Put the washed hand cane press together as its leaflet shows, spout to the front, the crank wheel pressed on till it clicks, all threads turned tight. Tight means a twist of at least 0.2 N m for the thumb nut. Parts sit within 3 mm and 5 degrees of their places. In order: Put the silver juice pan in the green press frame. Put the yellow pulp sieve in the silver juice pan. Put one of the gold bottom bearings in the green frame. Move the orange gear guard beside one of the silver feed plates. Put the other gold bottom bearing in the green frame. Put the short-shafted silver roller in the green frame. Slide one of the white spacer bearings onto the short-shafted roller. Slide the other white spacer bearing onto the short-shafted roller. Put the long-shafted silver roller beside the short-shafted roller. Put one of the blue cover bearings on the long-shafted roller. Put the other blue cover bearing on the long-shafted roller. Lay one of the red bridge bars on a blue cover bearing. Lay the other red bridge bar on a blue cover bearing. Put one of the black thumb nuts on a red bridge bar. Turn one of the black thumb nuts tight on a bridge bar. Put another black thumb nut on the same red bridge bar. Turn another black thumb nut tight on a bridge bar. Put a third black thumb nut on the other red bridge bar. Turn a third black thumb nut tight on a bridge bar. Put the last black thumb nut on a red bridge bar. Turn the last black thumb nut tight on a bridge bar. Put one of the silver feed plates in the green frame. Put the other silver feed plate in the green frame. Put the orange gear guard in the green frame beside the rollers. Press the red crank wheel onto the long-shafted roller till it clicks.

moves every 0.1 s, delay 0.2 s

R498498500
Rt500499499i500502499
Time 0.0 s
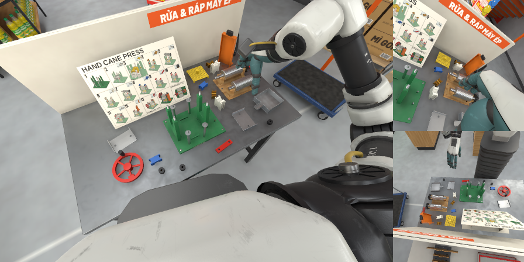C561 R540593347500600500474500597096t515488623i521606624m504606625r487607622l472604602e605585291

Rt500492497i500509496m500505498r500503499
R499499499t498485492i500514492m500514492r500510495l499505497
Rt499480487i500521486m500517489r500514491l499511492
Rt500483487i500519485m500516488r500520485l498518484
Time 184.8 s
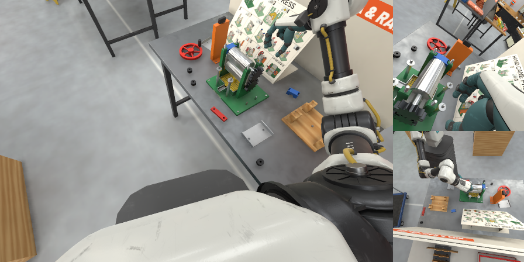C563 R572602388494600502451496587039t515520625i524574626m506574625r490540566l478539559e593593298

hold
hold
R503499498
hold
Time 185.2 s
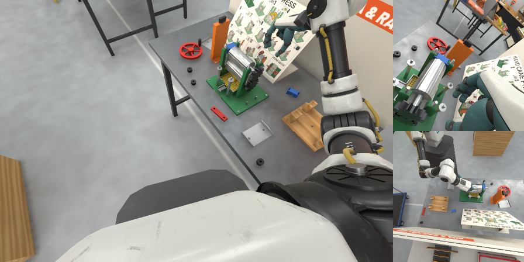C563 R573602387495600502451496587039t515520625i524574626m506574625r490540566l478539559e595593296

hold
hold
R507504498500506500500t500498500i500502500m500502500
R517511497500512499500i500503500m500503500
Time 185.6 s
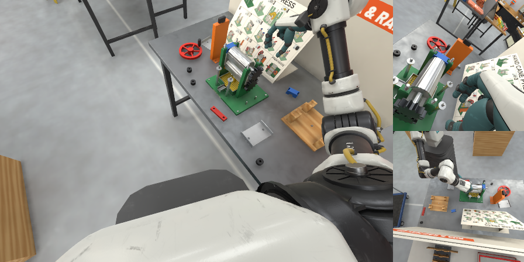C563 R573602388495600502451496587039t515520625i524574626m506574625r490540566l478539559e595593297

R525517495500517499500t500498500
R530520494500522499500
R534523494500524499500
R534524495500525499500
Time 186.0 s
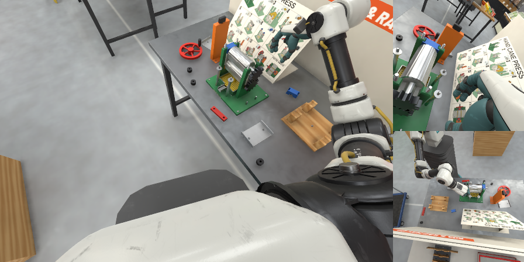C563 R582609386496600502470497595043t515518625i524576626m506576625r490540566l478539559e600592291

R535524495500525499500
R534524495500525499500
R535524495500525498500
R534525495500525498500
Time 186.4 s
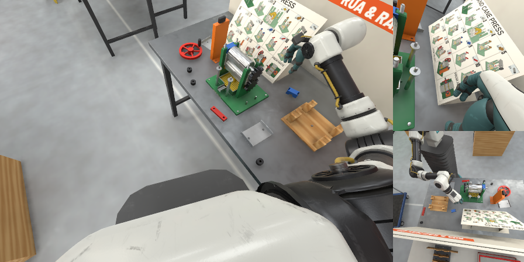C563 R597620385498600503508497600043t515518625i524577626m506576625r490540566l478539559e606592282

R534525494500525499500
R532523494500524499500
R528519495500520498500
R521515497500515499500
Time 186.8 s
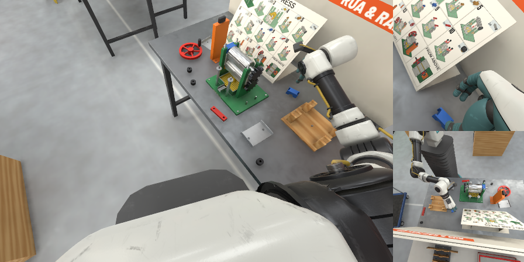C563 R613631383500600503544497590044t515518625i524577626m506576625r490540566l478539559e605596279

R510507498500509499500
R502501499
hold
hold
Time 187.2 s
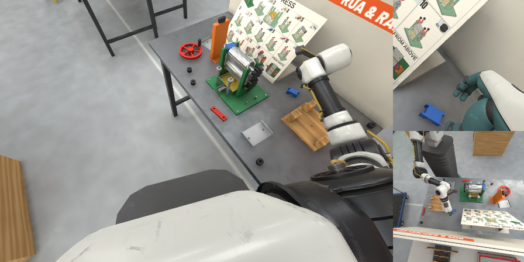C563 R621637382502600503561496579044t515518625i524577626m506576625r490540566l478539559e601600280

R499509498
R498520498
R498527498
R498528499500500501500
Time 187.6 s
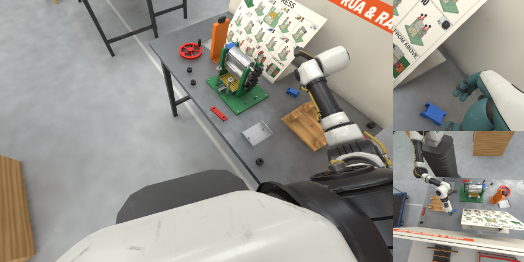C563 R621640382502600503561496579044t515518625i524577626m506576625r490540566l478539559e600601280

R499525498
R499520498
R499511499
hold
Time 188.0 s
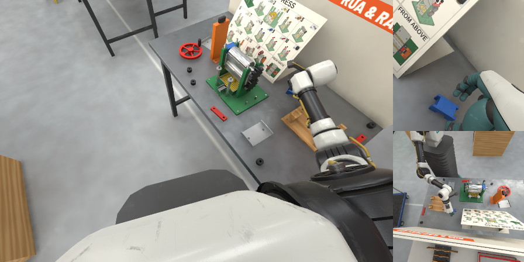C563 R620652381501600502561497579044t515518625i524577626m506576625r490540566l478539559e595606280

hold
hold
Rt500512500i500487500m500488500
hold
Rt500508500i500491500m500489500
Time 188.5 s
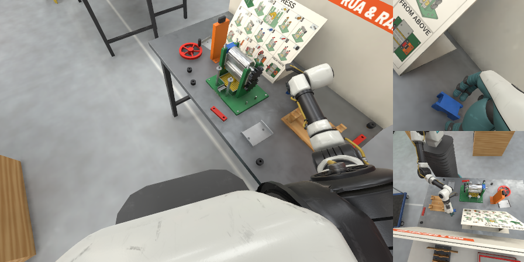C563 R620655382502600503561497579043t515518625i524576626m506576625r490540566l478539559e594607280

Rt501512497i499494498m500495498r500500499l500500499
Rt502524492i498489496m499491496r500500497l501500497
Rt503531488i498486495m499488494
R499494499t503528489r500500497
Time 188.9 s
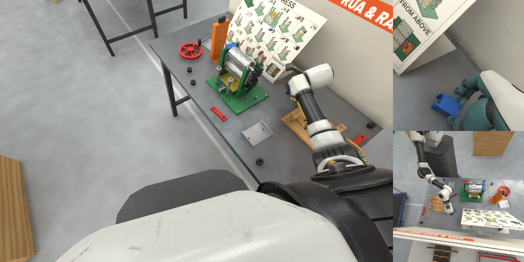C563 R620655382502600503561497579022t515528624i524565625m506566625r490540566l478539559e594607280

R499487499i498485495m500487494r500500497l501501497
R500481499t503526490m500487495
R500477499t503524491i498486496m500488496r500500497
R499480499t503522492i498487496m499489496r500501497l500500498
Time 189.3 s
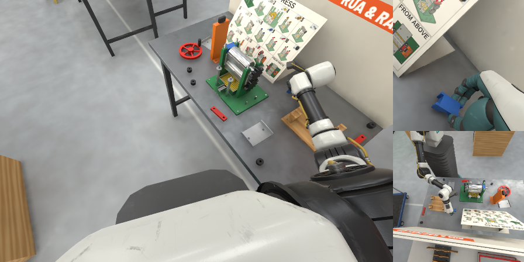C563 R620651381502600503561497579020t515530624i524565625m506565625r490540562l479540555e595606279

Rt502521493i498488497m499490496l500500498
R499497499t502519494i498489497m499491496r500501497l500500498
Rt502517495i499490497m500491497l500501498
Rt502516495m500492497r500501498
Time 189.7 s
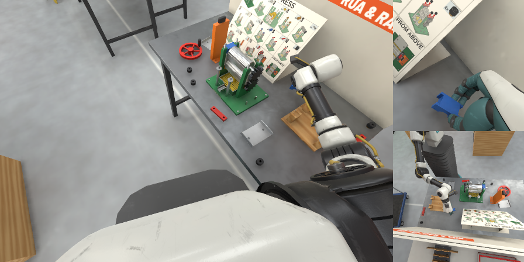C563 R620646381502600503561497579020t515530624i524565625m506566625r490541559l479540553e598604279

R497490499500499500500t502515495i499491497m500493497
R494477500500498500500m499493498r500501499l500501499
R487464502499495501500i498492498r499501499
R477455503498490503500t502520494i498491497m499492497r499502499l500501500
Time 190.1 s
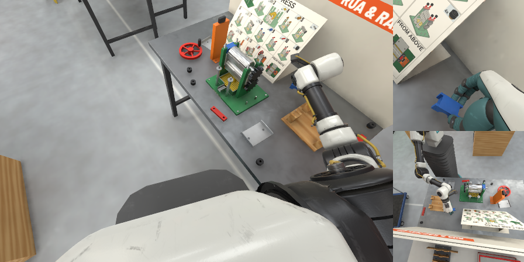C563 R620643382501600503560497580021t515529624i524565625m507565625r490542557l478541551e598603279

R468451504497485504500t503522493i498489497m500490496
R461451505497481505500r500501500
R456454505498478505500
R453456504499476504500
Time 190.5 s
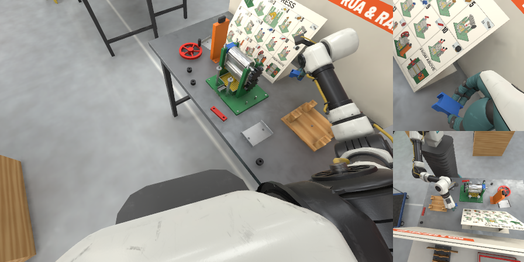C563 R609625383497600499545502589021t515530624i523565625m506565625r490543556l478542551e603597282

R452460503499474504500
R452465502500473503500t502520494i499489497m499491497
R454470500502472502500
R456474499503472501500
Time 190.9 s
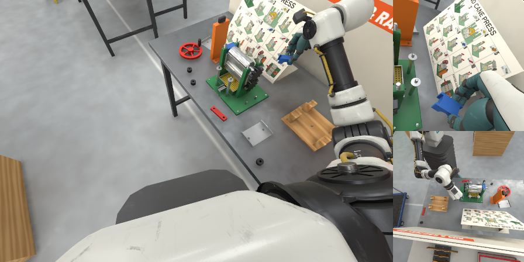C563 R589607385493600495509505599021t515530624i523565625m507565625r490543556l478542551e600593290

R458480497504472500500t502519494i499490497m500492497
R460487496504473499500t502518494
R466497496504476499500t502517495i499491497
R473509496504481499500
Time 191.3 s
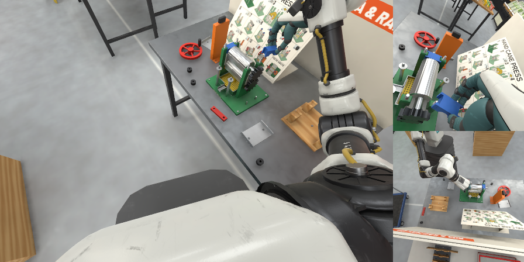C563 R570598384494600498467500594021t515529624i524565625m506565625r490543556l478542551e594594297

R483518496503488499500t502516495m499493497
R493523497502495500500
R498519498t502517495
R499507499500500500500t502518494m500492497
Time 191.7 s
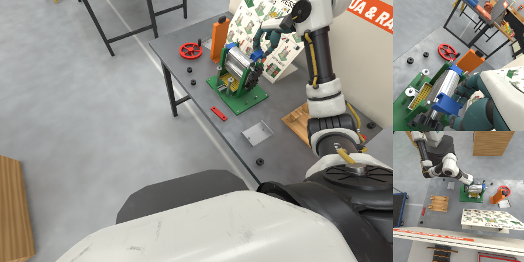C563 R560603383496600501445497584021t515529624i524565625m506565625r490543556l478542551e589598298

Rt502519494i498491497
hold
Rt502520494
R500499498i499490497m499491496
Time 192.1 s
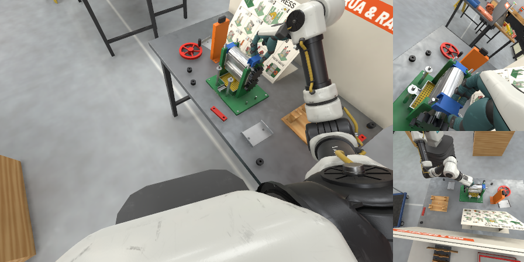C563 R560607383496600501445497583021t515529624i524565625m506565625r490543556l478542551e589600296

R501500498501501499500t502521493i499489497
R500502498
R499504499
R499506499
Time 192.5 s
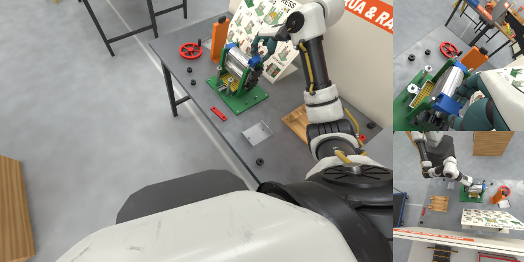C563 R560608383497600502445497584021t515529624i524565625m506565625r490543556l478542551e589600295

R499507499
R499505499t501511497i499495498m500495498
Rt501500500i500501500m500499500
Rt500498500i500502500m500502500
